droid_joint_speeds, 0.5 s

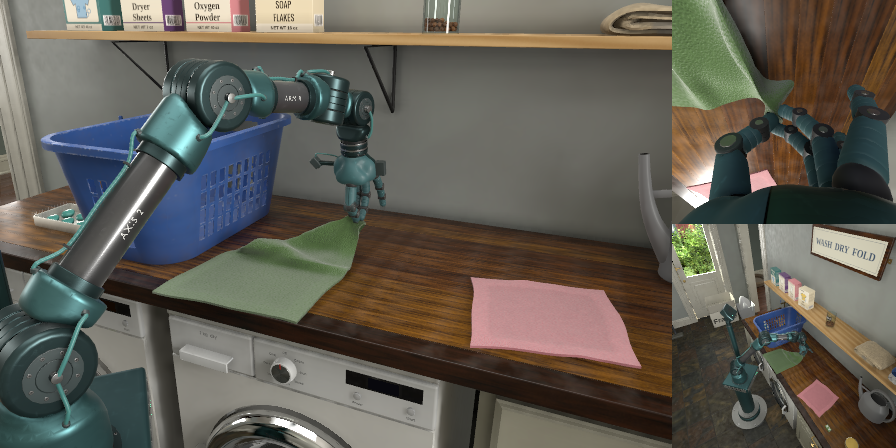R joints -27 39 66 -3 67 -18, 647 327 1012, 12 8 -99, 67 73 14, 0, tips 0 -16 142, 35 78 145, 12 0 145, -12 -11 141, -35 78 145. Camera 184 -734 1418, 34 87 -35, 93 -36 0

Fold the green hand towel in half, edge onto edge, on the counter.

[0.08, -0.40, 0.53, -0.03, -0.21, -0.05, 1.00, 0.000, 0.000, 0.000, 0.000, 0.000, 0.000, 0.000, 0.000, 0.000, 0.000, 0.000, 0.000, 0.000, 0.000, 0.000]
